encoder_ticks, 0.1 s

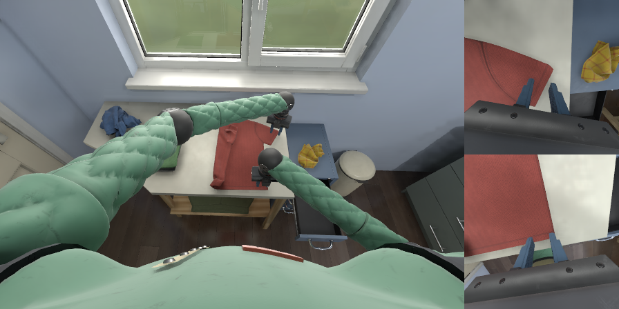R joints 8 33 -45 119 29 -99 54, 494 -138 818, 0 0 -100, -4 -100 0, 31. L joints 58 -3 -87 56 60 -76 40, 793 -232 812, 0 0 -100, -37 -93 0, 31. Torso joints 893. Base. Head 0 57. Camera 133 -6 1637, 53 0 -85, 0 -100 0
2143,2426,1541,3400,2379,925,2663,31,2710,2017,1060,2690,2734,1180,2502,31,893,0,0,2048,2047,2700

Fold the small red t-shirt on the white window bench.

2132,2442,1545,3386,2380,956,2651,31,2703,2011,1058,2674,2728,1190,2496,31,893,0,0,2048,2048,2700
